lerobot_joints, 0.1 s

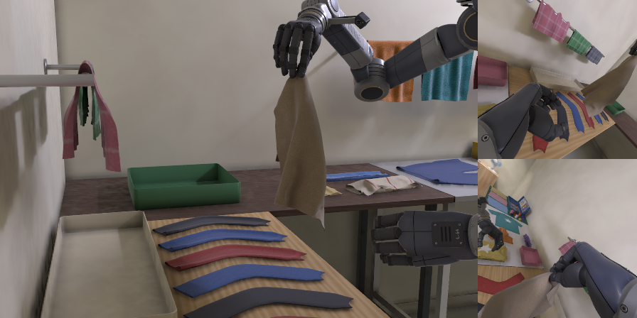R joints 51 67 -57 94 89 -61 -27, 561 -131 439, 32 33 -89, 49 74 46, 0, tips 14 39 126, 22 50 126, 5 50 127, -13 47 122, -27 49 109. L joints 63 21 -54 75 92 -69 -14, 500 148 203, -8 -92 -37, -99 12 -8, 36, tips 15 -22 124, 21 -72 125, 4 -72 125, -13 -73 122, -27 -75 110. Torso joints 674. Base. Camera 942 850 468, -25 -95 -19, -97 26 0
{"right_j1.pos": 51.0, "right_j2.pos": 67.3, "right_j3.pos": -57.3, "right_j4.pos": 94.3, "right_j5.pos": 89.0, "right_j6.pos": -61.1, "right_j7.pos": -26.6, "right_grip.pos": 0, "right_thumb_x.pos": 14.1, "right_thumb_y.pos": 39.1, "right_thumb_z.pos": 125.9, "right_index_x.pos": 21.6, "right_index_y.pos": 50.3, "right_index_z.pos": 125.6, "right_middle_x.pos": 4.7, "right_middle_y.pos": 50.1, "right_middle_z.pos": 127.1, "right_ring_x.pos": -12.7, "right_ring_y.pos": 46.8, "right_ring_z.pos": 121.8, "right_little_x.pos": -27.4, "right_little_y.pos": 48.6, "right_little_z.pos": 108.9, "left_j1.pos": 63.4, "left_j2.pos": 20.8, "left_j3.pos": -54.1, "left_j4.pos": 75.4, "left_j5.pos": 92.0, "left_j6.pos": -68.7, "left_j7.pos": -13.6, "left_grip.pos": 37, "left_thumb_x.pos": 15.0, "left_thumb_y.pos": -21.6, "left_thumb_z.pos": 124.1, "left_index_x.pos": 21.0, "left_index_y.pos": -72.2, "left_index_z.pos": 125.3, "left_middle_x.pos": 3.9, "left_middle_y.pos": -72.3, "left_middle_z.pos": 125.2, "left_ring_x.pos": -12.6, "left_ring_y.pos": -72.7, "left_ring_z.pos": 121.5, "left_little_x.pos": -27.1, "left_little_y.pos": -74.5, "left_little_z.pos": 109.5, "t1.pos": 673.9, "forward.pos": 0.0, "left.pos": 0.0, "turn_left.pos": 0.0}

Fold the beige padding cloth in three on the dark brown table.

{"right_j1.pos": 48.8, "right_j2.pos": 71.1, "right_j3.pos": -54.5, "right_j4.pos": 92.8, "right_j5.pos": 91.2, "right_j6.pos": -63.3, "right_j7.pos": -25.6, "right_grip.pos": 0, "right_thumb_x.pos": 17.0, "right_thumb_y.pos": 62.2, "right_thumb_z.pos": 117.6, "right_index_x.pos": 20.2, "right_index_y.pos": 40.7, "right_index_z.pos": 121.6, "right_middle_x.pos": 4.9, "right_middle_y.pos": 41.7, "right_middle_z.pos": 122.7, "right_ring_x.pos": -12.7, "right_ring_y.pos": 46.7, "right_ring_z.pos": 121.8, "right_little_x.pos": -27.4, "right_little_y.pos": 49.1, "right_little_z.pos": 108.9, "left_j1.pos": 59.7, "left_j2.pos": 21.8, "left_j3.pos": -52.3, "left_j4.pos": 70.2, "left_j5.pos": 99.3, "left_j6.pos": -70.5, "left_j7.pos": -15.2, "left_grip.pos": 37, "left_thumb_x.pos": 15.2, "left_thumb_y.pos": -21.4, "left_thumb_z.pos": 124.1, "left_index_x.pos": 21.0, "left_index_y.pos": -72.2, "left_index_z.pos": 125.2, "left_middle_x.pos": 3.9, "left_middle_y.pos": -72.4, "left_middle_z.pos": 125.1, "left_ring_x.pos": -12.6, "left_ring_y.pos": -72.7, "left_ring_z.pos": 121.5, "left_little_x.pos": -27.0, "left_little_y.pos": -74.7, "left_little_z.pos": 109.5, "t1.pos": 673.9, "forward.pos": 0.0, "left.pos": 0.0, "turn_left.pos": 0.0}
